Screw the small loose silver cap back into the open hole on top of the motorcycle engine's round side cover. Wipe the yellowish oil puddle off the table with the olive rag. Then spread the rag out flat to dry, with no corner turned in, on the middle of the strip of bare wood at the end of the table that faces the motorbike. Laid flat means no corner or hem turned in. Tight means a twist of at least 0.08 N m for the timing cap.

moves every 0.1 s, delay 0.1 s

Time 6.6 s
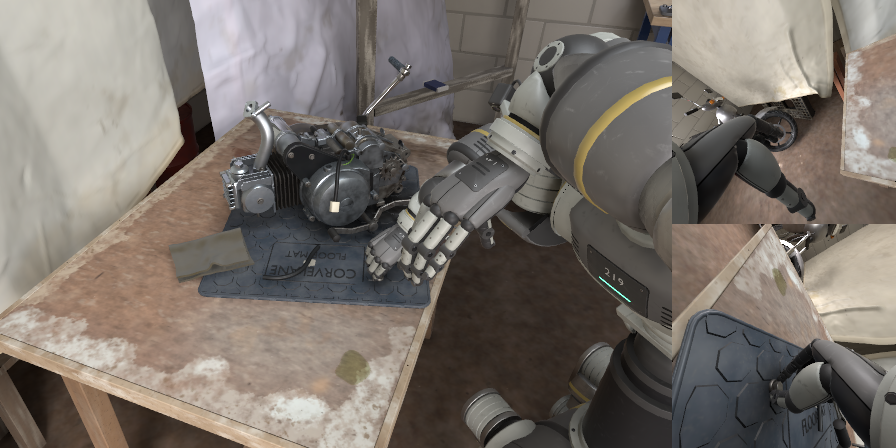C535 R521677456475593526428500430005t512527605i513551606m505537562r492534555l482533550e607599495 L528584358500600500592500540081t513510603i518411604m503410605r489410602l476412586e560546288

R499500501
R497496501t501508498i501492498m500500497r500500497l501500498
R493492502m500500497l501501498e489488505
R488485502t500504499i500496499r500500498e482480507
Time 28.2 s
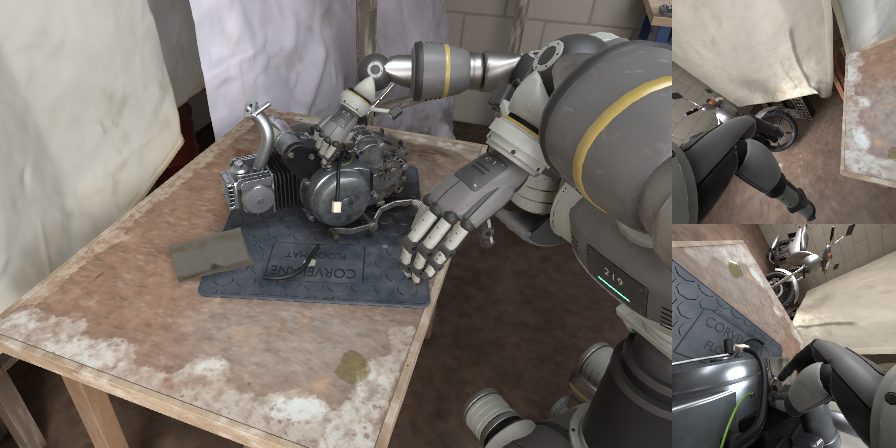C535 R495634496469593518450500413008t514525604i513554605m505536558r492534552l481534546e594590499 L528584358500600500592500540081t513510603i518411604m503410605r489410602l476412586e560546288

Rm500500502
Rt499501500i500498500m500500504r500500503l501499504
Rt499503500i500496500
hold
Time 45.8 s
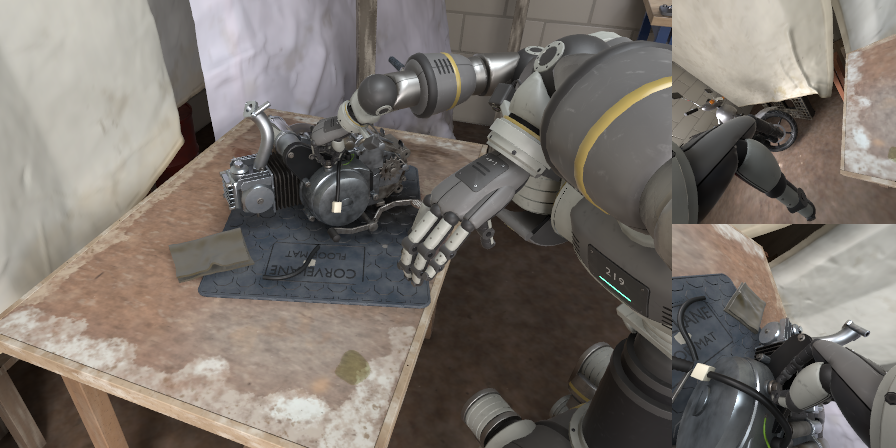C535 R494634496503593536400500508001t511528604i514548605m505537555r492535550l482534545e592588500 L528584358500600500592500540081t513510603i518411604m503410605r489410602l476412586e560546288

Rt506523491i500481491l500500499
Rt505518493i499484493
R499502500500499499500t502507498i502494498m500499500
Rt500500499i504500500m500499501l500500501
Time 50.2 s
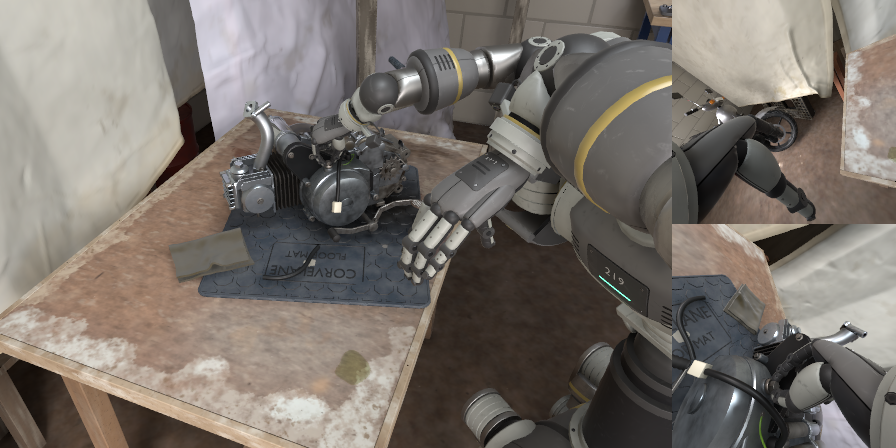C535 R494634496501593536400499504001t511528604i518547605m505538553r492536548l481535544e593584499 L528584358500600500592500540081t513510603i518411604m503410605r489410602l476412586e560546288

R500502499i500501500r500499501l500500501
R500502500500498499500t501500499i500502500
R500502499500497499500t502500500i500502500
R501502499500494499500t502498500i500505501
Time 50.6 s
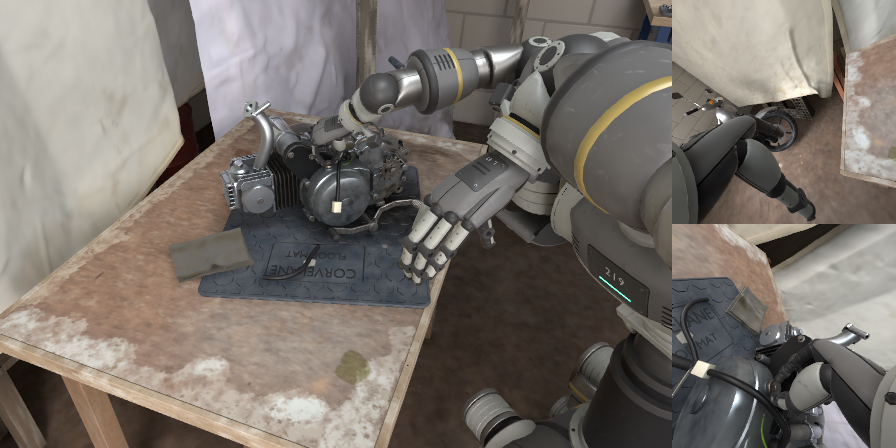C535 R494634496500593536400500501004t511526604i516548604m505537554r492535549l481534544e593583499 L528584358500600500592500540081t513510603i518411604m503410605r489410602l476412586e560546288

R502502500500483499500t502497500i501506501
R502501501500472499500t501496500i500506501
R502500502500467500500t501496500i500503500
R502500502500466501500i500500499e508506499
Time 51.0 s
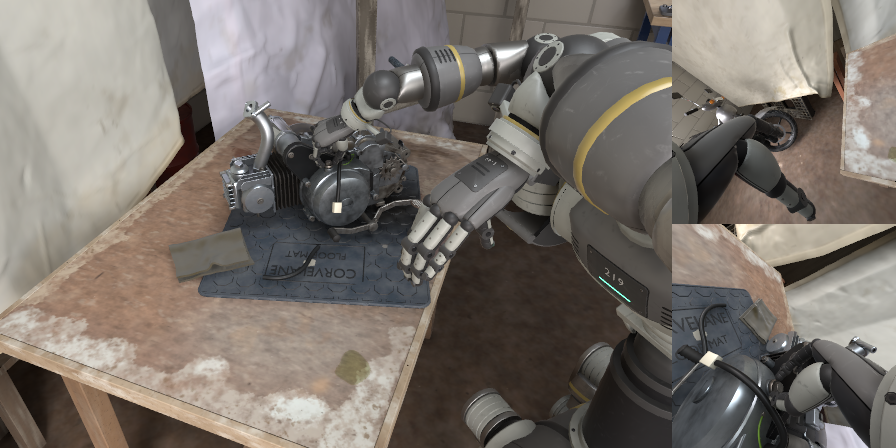C535 R495634496491593535404501471008t513524604i517554606m505537554r492535549l481535544e597580498 L528584358500600500592500540081t513510603i518411604m503410605r489410602l476412586e560546288

R501500503500467501500t498496500
R501500503499466500500i500498500
R501501502499461500500t497496501i499500501m500500502r500500501l501500501e489535506
R501500501500463500500i498501501m500500503
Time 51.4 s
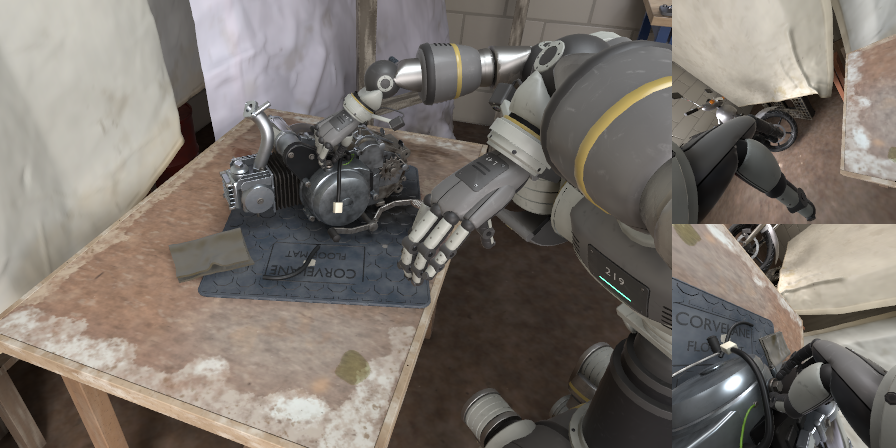C535 R495634496477593527426501433010t513523604i517553605m505537554r492535549l481535544e598587498 L528584358500600500592500540081t513510603i518411604m503410605r489410602l476412586e560546288

R500499501500478501500t499501500i499501500m500500504r500500502l500500501
Ri499501500m500500502l500500501
R499500501500499500500t496500500r500500502
hold
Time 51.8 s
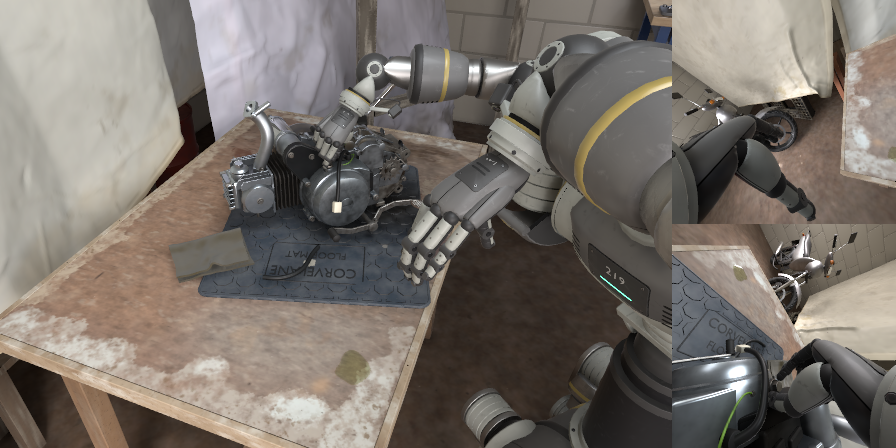C535 R495634496468593516453500412009t515524604i515554605m505537558r492535551l481534546e594595500 L528584358500600500592500540081t513510603i518411604m503410605r489410602l476412586e560546288

Rt497500501i498499500m500500505r500499505l501498504
Rt498503501i498496500r500499504
Ri499495500m500500504
Rt499505500i500494500
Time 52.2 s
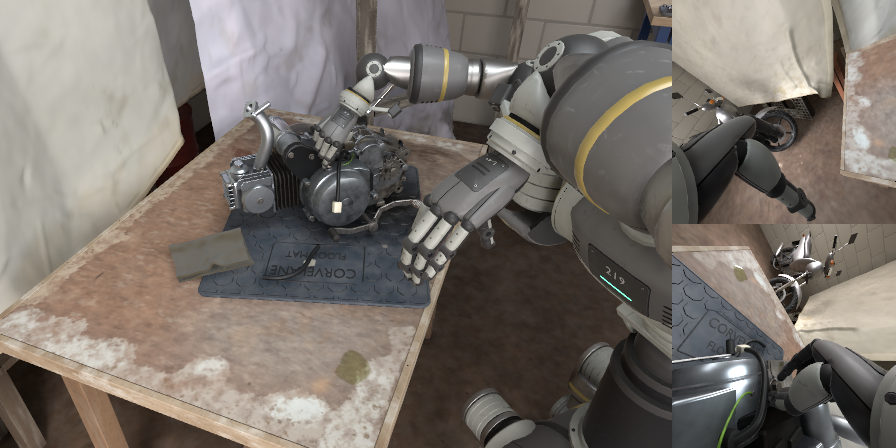C535 R495634496468593516453500412006t514526605i513553606m505536562r492534555l482533549e594595500 L528584358500600500592500540081t513510603i518411604m503410605r489410602l476412586e560546288

Rt499499500i501494500
Rt499507498i501494498
R500501500500505500500t500509497i501492497m500500498r500500498l500501499
R500502500500522499500t500512497i501491497m500500497l500500498
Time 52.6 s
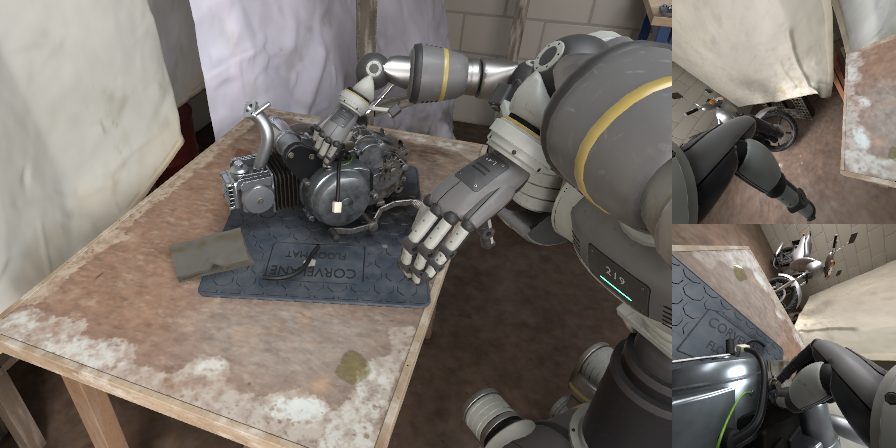C535 R495634496468593517453500412004t514526605i513550606m505536563r492534555l482532550e594595500 L528584358500600500592500540081t513510603i518411604m503410605r489410602l476412586e560546288

R499501499500536499500i501490497r500500497
R499501499501538500500t502512497i502488496m500500497l500500498e510465494
R498501499501534500500i502486495m500500497r500500498
R498501498500532500500t503513496r500500498l501501498e498484497
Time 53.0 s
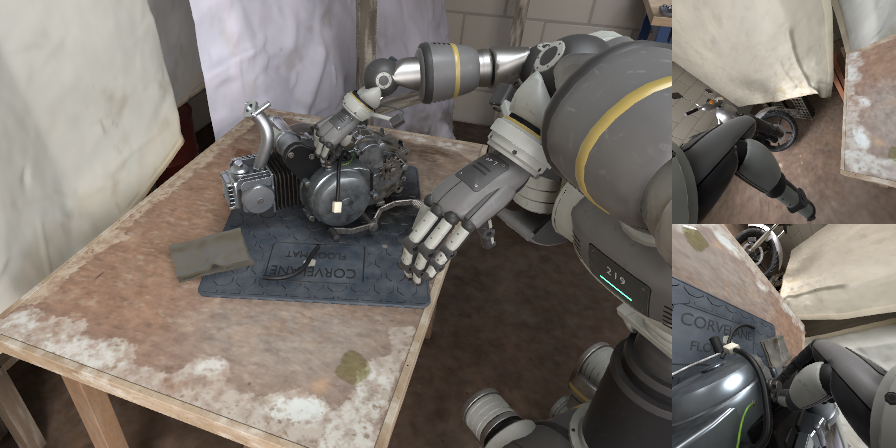C535 R495634496479593529420501440002t512529605i513550606m505537560r492534553l482533548e598584498 L528584358500600500592500540081t513510603i518411604m503410605r489410602l476412586e560546288

R499502498500533500500t503515495i503485494m500500498e496514503
R498501499500536501500t504516494i503484494m500500498r500501498l500501498e491525506
R498501499500534501500t505518494m500500498
R498501499500520501500t505519493i503482493m500500498r500501498
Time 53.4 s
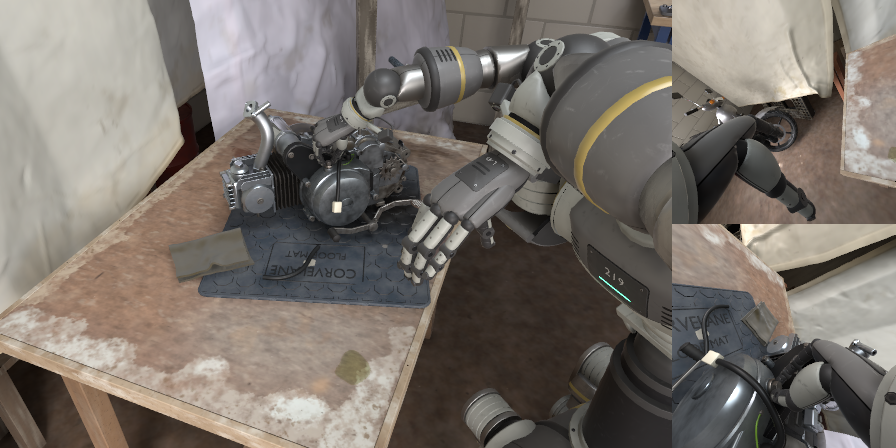C535 R494634496497593536400500492001t512529605i514549606m505537556r492534550l482534545e594586499 L528584358500600500592500540081t513510603i518411604m503410605r489410602l476412586e560546288

R499501499500507500500
Rt507522491i502481491m500501499r500501498l500501498
hold
Rt505515495i498486494l500500499
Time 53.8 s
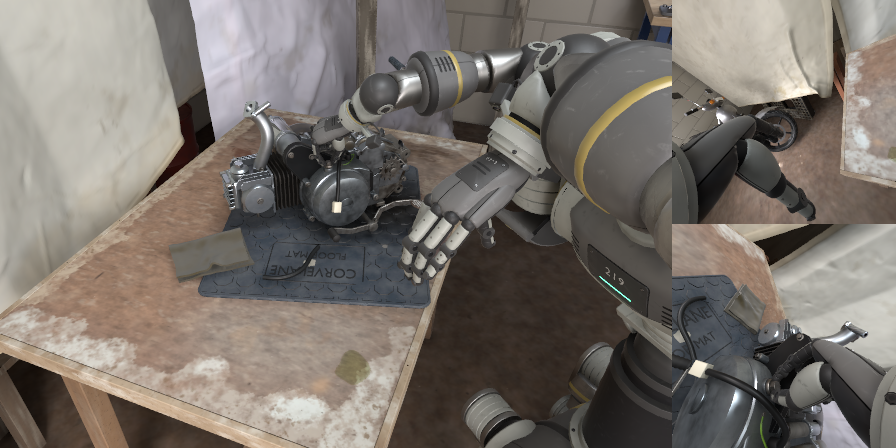C535 R494634496501593536400499504001t511528605i516548606m505537554r492535548l482535544e593586499 L528584358500600500592500540081t513510603i518411604m503410605r489410602l476412586e560546288

R500501499500499499500t501504499i504495499m500499500r500500501l500499501
R500501499500498499500t499500500i506500500l500500501
R499502499499498499500t499499500r500499501l500500501
R500502498499498499500i502501500
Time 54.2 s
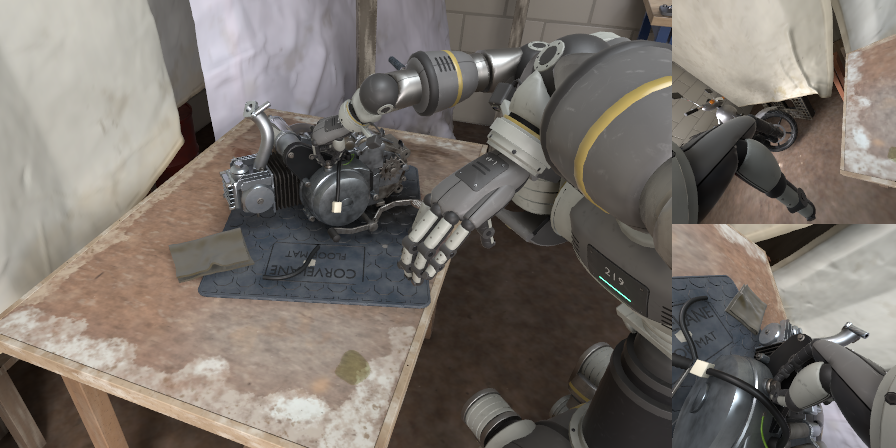C535 R494634496501593536400500502003t511527605i518548606m505536554r492535549l482534544e593586499 L528584358500600500592500540081t513510603i518411604m503410605r489410602l476412586e560546288

R500502499500497499500t500500499e502504500
R501501500500493500500t501498499i499504500m500500503r500500502l500500501
R502501500500481500500t502496499i497507499m500500505l500500502
R502501500500470500500t503496499i494508499m500500505r500500502l501499504
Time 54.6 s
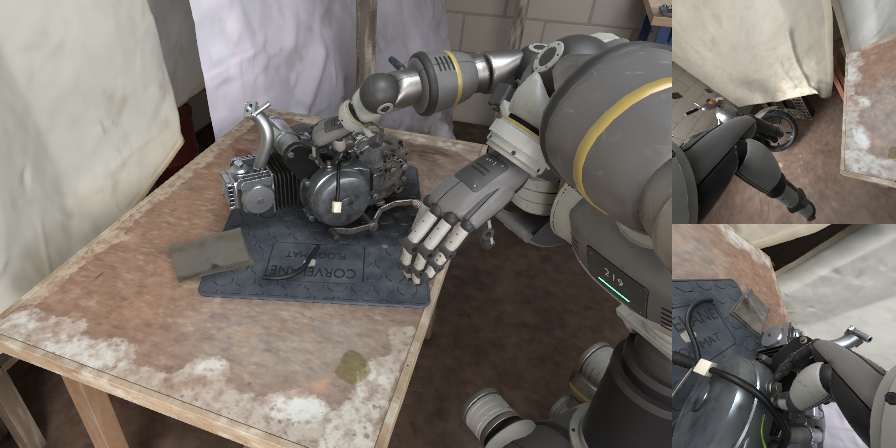C535 R494634496499593536400500496005t510525605i519550606m505536554r492535549l481534545e594587499 L528584358500600500592500540081t513510603i518411604m503410605r489410602l476412586e560546288

R502500501500466500500t503496500i496504500m500500505r500500502
R502500503500466500500i496500500m500501504e506509500
R501500503500466500500r500500502l500499502e501531503
R501500504500463500500t497496501l500500501e493538504
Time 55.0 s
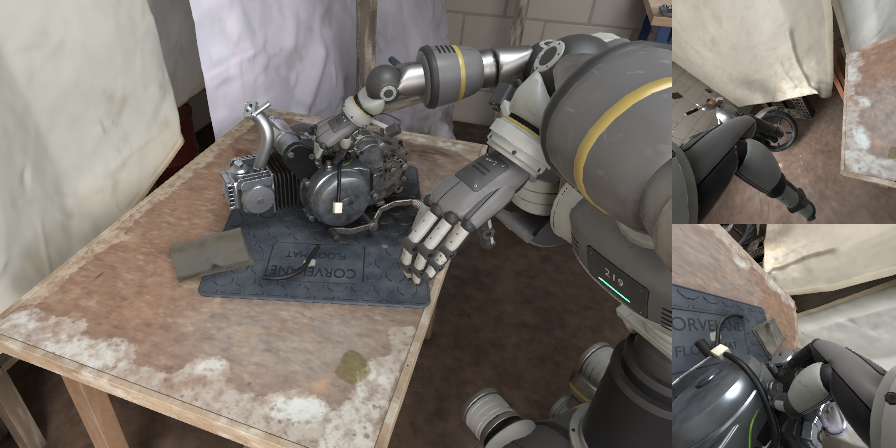C535 R495634496481593530416501446009t516525603i514556605m505536561r492535552l482533548e599590498 L528584358500600500592500540081t513510603i518411604m503410605r489410602l476412586e560546288

R502501503499458500500t497496501m500500501r500500502l500500501e484532504
R501500501499467500500t497497501
R500500500500484501500
Rt496499501r500499501
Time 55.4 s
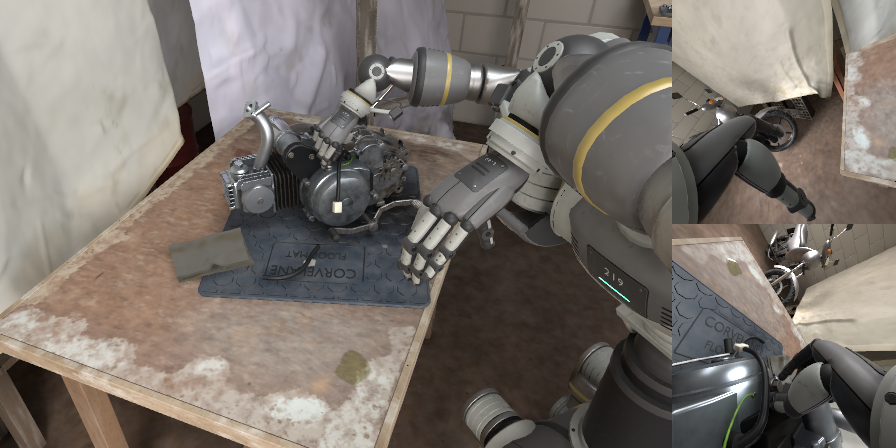C535 R495634496469594518450500413011t515522604i513556605m505537562r492535554l482533550e594599500 L527584358500600500592500540081t513510603i518411604m503410605r489410602l476412586e560546288

R499500501t495499500
hold
Rt497503500i500497500
Rt498504500i500496500
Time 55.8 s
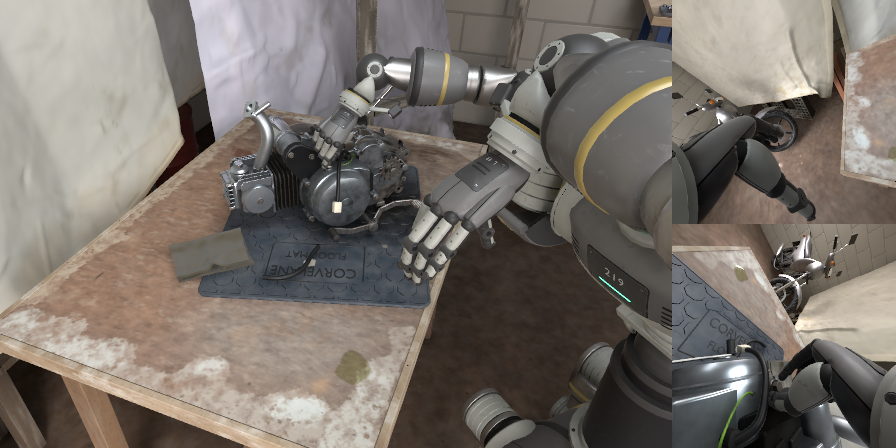C535 R495634496468593516454500411010t515524604i513556605m505536562r492534555l482533550e593599500 L528584358500600500592500540081t513510603i518411604m503410605r489410602l476412586e560546288

Ri500496500
Rt498499500i500495500
Ri500495500
Rt498500500i500498500
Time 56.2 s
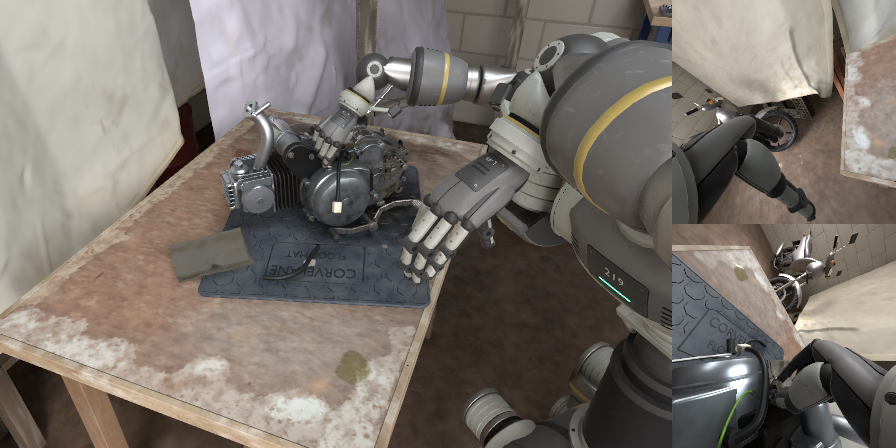C535 R495634496468593517453500412005t514526605i513552605m505536562r492534555l482533550e593599500 L528584358500600500592500540081t513510603i518411604m503410605r489410602l476412586e560546288

Rt499509498i501494498m500500499
R500501501m500500498r500500498l500500499
R500501500500512499500t500510498i501493498m500500497l500500498
R499501499500530499500t500510497i501492497r500500497
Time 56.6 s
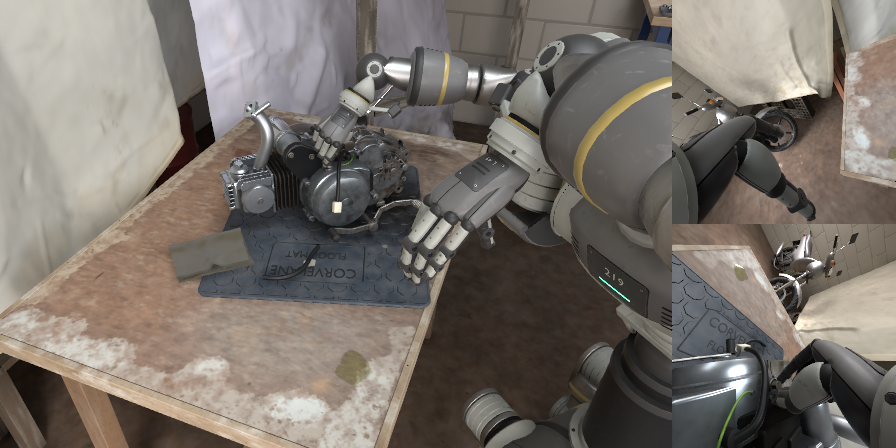C535 R495634496469593517451500413003t513528604i513550605m505537561r492534554l482533549e594598500 L528584358500600500592500540081t513510603i518411604m503410605r489410602l476412586e560546288

R499501498500539500500t501510497i501490497m500500497l501500498e516475496
R498501498500538500500t502512496i502489496r500500498l501501498
R498501499500536500500t503513496i502488496m500500497r500500498e502479498
R498501499500535500500t503515495l500500498e496491500
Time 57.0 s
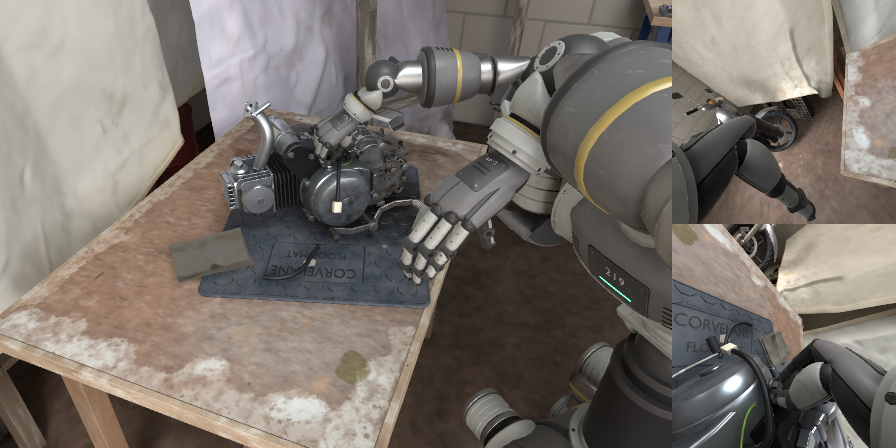C535 R495634496481594530417501445002t512528604i513549605m505537558r492534552l482533547e599589498 L528584358500600500592500540081t513510603i518411604m503410605r489410602l476412586e560546288

R498501499500536501500i502487495m500500497r500501498l500500498e490498502
R498501499500532501500t504517494
R498501500500519500500t504519493i502486494
Rt505520493i503485494m500501498r499501499l500501499
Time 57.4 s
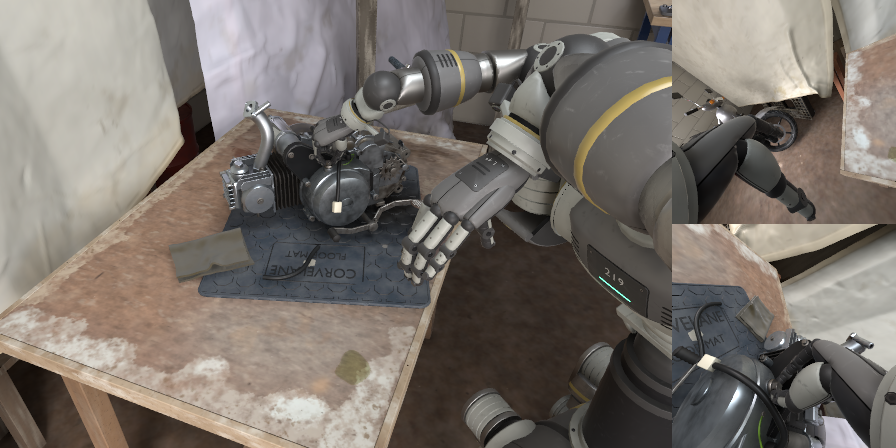C535 R494634496498593536400500496002t512528605i513548605m505537555r492534549l482534545e594586499 L528584358500600500592500540081t513510603i518411604m503410605r489410602l476412586e560546288

Rt506522492i503485494r499501498
hold
Rt503514495i501490496r500500499
R500502498500499500500t500503499i499497499m500500501r500500501
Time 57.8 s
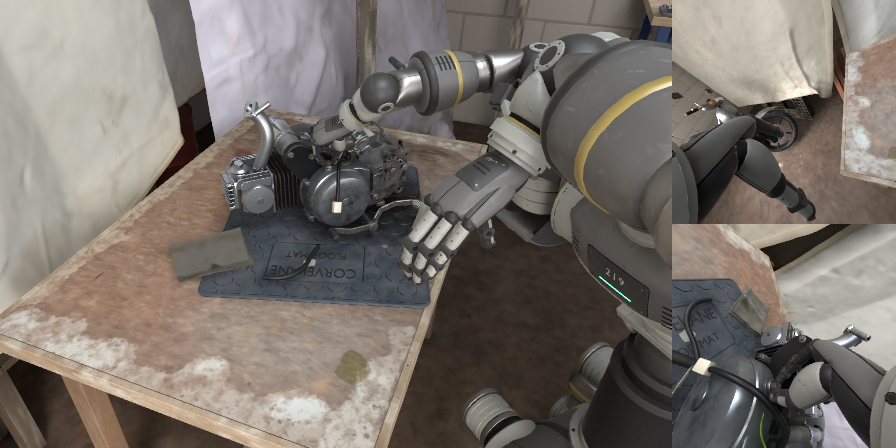C535 R494634496499593536400500498002t513528605i515548605m505538553r491535548l482535544e594586499 L528584358500600500592500540081t513510603i518411604m503410605r489410602l476412586e560546288

R500502498500498500500t499499500i499500500
R500501499500498499500t500499500i499501500r500500501
R500501500499498499500
R500501500499497499500t501499500i500501500
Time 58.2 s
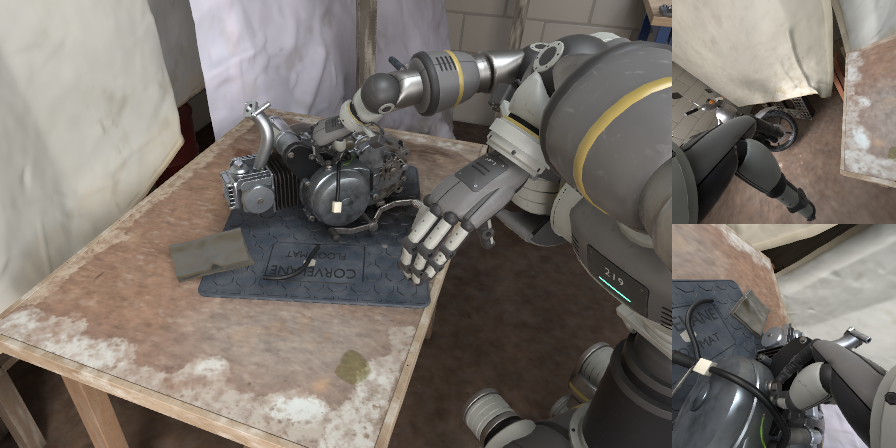C535 R494634496499593536400500496005t511526605i514548605m505538554r491535549l482535544e594586499 L528584358500600500592500540081t513510603i518411604m503410605r489410602l476412586e560546288

R501501500500493500500t501497500i500504500
R502502500500481500500t501496500i500505500
R502501501500470499500
R502500502500466500500t500497500e508500498
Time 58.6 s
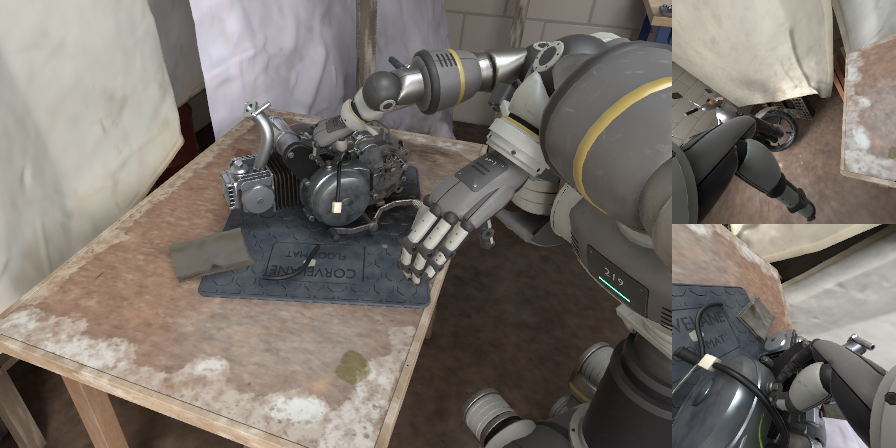C535 R495634496492593535403501476008t513524605i514552605m505538554r492535549l482535544e597584498 L528584358500600500592500540081t513510603i518411604m503410605r489410602l476412586e560546288

R502500503500466500500t499497500i500499500e505518501
R501501503500465500500t498496500e498531503
R501501503499461500500t497495500m500499501r500499501l500499501
R501500502499463501500t498497500i499500500m500500502r500500502l500499502
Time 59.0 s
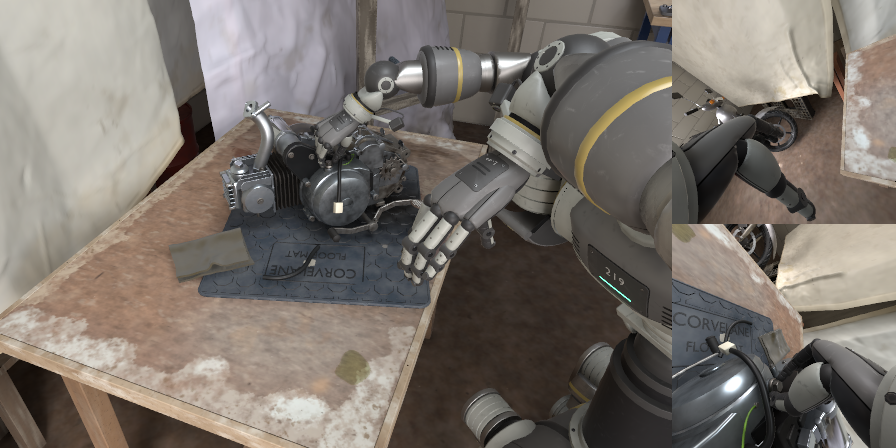C535 R495635496476593526428501430010t513523604i514553605m505538554r492535549l482535544e597594499 L528584358500600500592500540081t513510603i518411604m503410605r489410602l476412586e560546288

R500499500500477501500
Rt496499500m500500502r500500501
hold
Rt495499500
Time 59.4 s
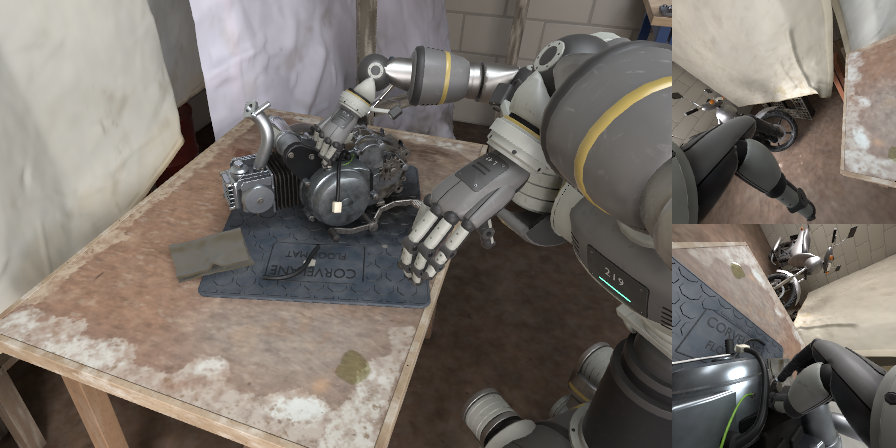C535 R495634496469593518451500413010t514522604i513553605m505537557r492535551l482534546e594597500 L528584358500600500592500540081t513510603i518411604m503410605r489410602l476412586e560546288

Rt497501500i500499500m500499506r500499505l501499504
Rt498504500i500496500
hold
Rt499504500i500496500
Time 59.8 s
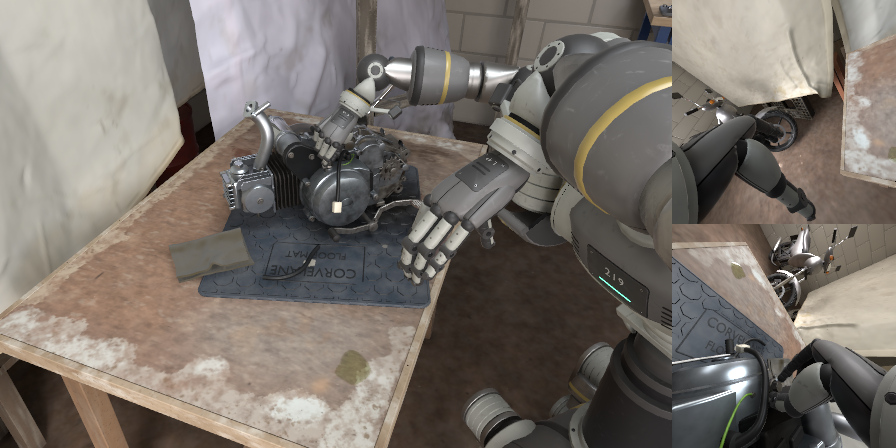C535 R495634496469593518450500413006t513525604i513551605m506536562r492534555l482533549e594597500 L528584358500600500592500540081t513510603i518411604m503410605r489410602l476412586e560546288

R500501501t499500500i500499500
Rt500506498i501493497m500500499r500500499
R500501500500504500500m500500498r500500498l500500498
R499501500500517500500t500507499i501492498m500500497r500500497
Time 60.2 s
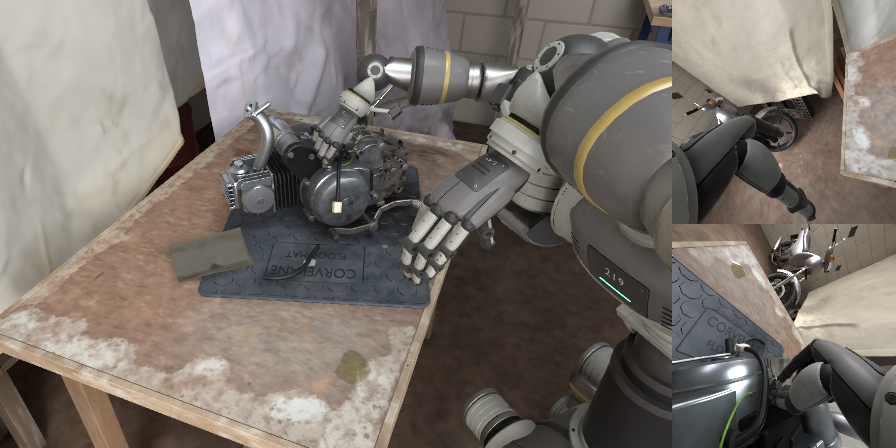C535 R495634496469593518450500413004t513527604i513550605m506536563r492534556l482533550e594597500 L528584358500600500592500540081t513510603i518411604m503410605r489410602l476412586e560546288

R499501499500529500500t501507498e513483497
R500501499500534500500t501508498i501492498m500500497r500500498l500501498
R499501500500534500500t502510497i501490497r500500498e505471497
R498501499500534500500t503511497i502489496m500500497e499475497
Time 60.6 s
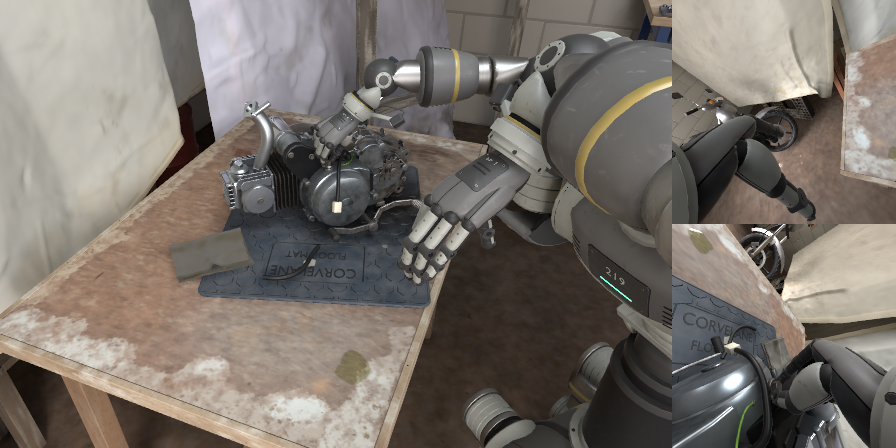C535 R495634496480593529419500442002t512528604i513549605m506536559r492534552l482533547e599587498 L528584358500600500592500540081t513510603i518411604m503410605r489410602l476412586e560546288

R498501499500534500500t502512496i502488495r500501498l500501498
R498502499500534500500t503513496i503487495m500500498e489493502
R498501499500530500500t503515495i502486495m500501498r500501498
R499501500500518500500t504517494i502486494l500500499
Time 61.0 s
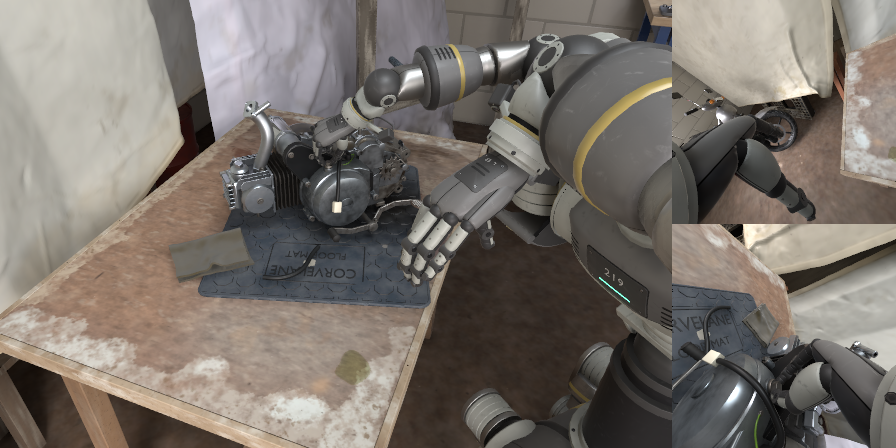C535 R494634496496593536401500488002t512528604i514548605m506536556r492534550l482534545e595582499 L528584358500600500592500540081t513510603i518411604m503410605r489410602l476412586e560546288

Rt504517494i502484494m500501498r500501498
Rt505519493i503484493l500500499
hold
R500501500500500500500t503513496i502489496m500500499
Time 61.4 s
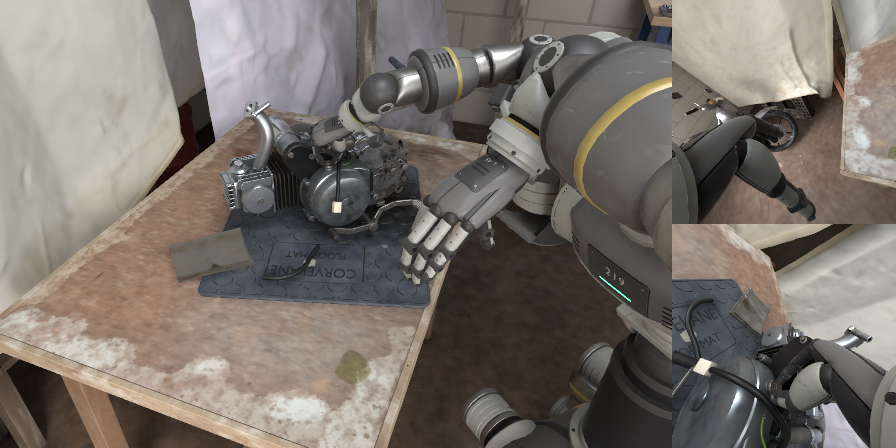C535 R494634496499593536400500498002t512528604i514547605m506538554r492535548l482534544e594582499 L528584358500600500592500540081t513510603i518411604m503410605r489410602l476412586e560546288

Rt500503499i500497499m500500501
R500501499500499500500t499500500i500501500m500500501r500500501l500500501
R500501499500498500500t500499500
R500501500500498500500i500501500
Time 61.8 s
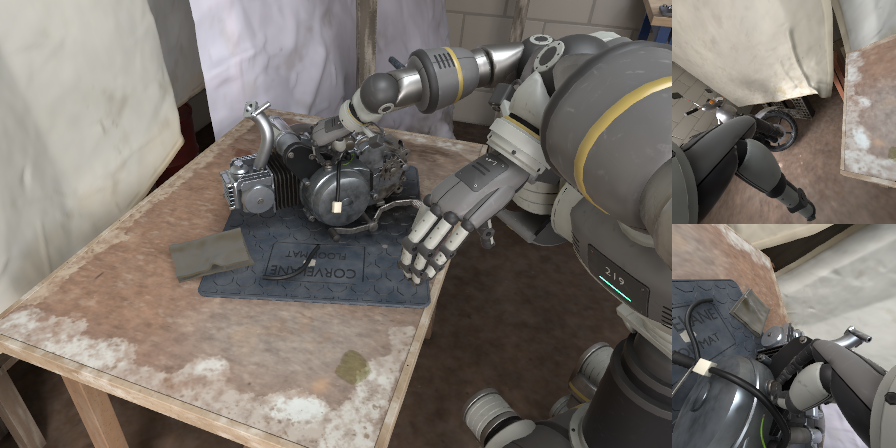C535 R494634496499593536400500497004t511526604i513548605m506538555r492535549l481535544e594582499 L528584358500600500592500540081t513510603i518411604m503410605r489410602l476412586e560546288

R500501500500497499500t501499500i500501500
R501501500500493499500t501497500i500504500
R502502500499482499500t501496500
R502501501499472500500i499504500
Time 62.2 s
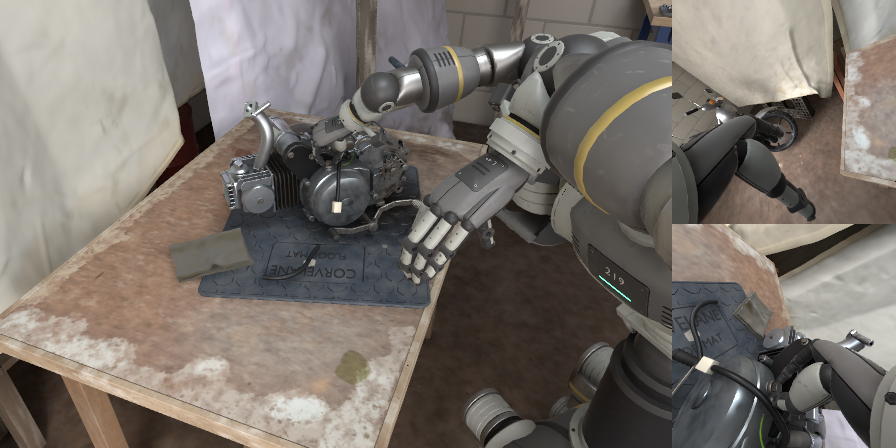C535 R494634496496593536401501487007t512525604i513550605m506538555r492535549l481535545e596581498 L528584358500600500592500540081t513510603i518411604m503410605r489410602l476412586e560546288

R502500502500468501500i499503500
R502500503500468501500t498497500i499501500e506519501
R501500503500467500500t497496500i500499500e502539504
R501501503500463500500i500499500m500500501r500499501
